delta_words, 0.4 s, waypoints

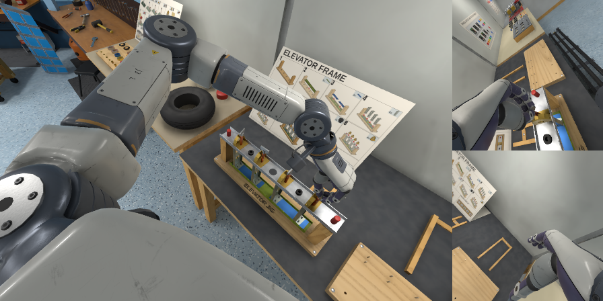R 580 149 -54, 0 100 0, 56 0 83, 96, tips 15 -12 123, 21 106 124, 4 106 125, -13 107 122, -28 104 102. L 252 480 231, 0 100 0, -80 0 60, 0, tips 16 -42 123, 23 -58 125, 6 -55 124, -10 -40 60, -21 -40 55. Base. Camera 706, 0 79 62, 100 0 0

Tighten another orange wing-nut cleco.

R right 0 L right 1 away 1 cw 43t499486494i499508497m499509495r500499497l500499497 B500500500
